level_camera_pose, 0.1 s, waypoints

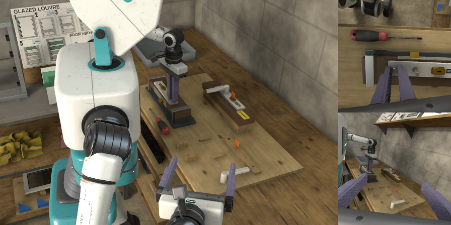R 83 621 700, 24 7 97, 97 -5 -23, 128. L 19 831 1353, 0 100 1, -54 0 84, 15. Base. Camera 933, 0 56 83, 100 0 0
R521655425524507597597495477128 L505708588500600501446500584015 B500500500

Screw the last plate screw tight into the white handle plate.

L505708588500600500405500531015
